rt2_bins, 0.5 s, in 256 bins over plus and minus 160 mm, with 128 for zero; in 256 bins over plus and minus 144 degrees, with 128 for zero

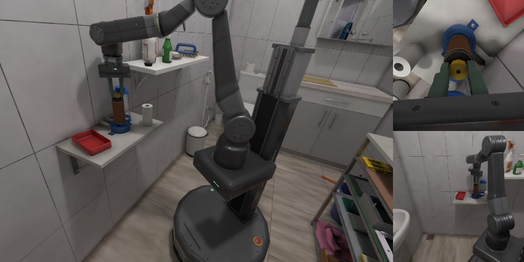R 434 -347 166, -1 0 -100, 99 -17 -1, 25. Base. Camera 593 442 443, -52 -70 -49, -83 55 11

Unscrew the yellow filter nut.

0 128 128 128 128 128 182 219 128 128 128
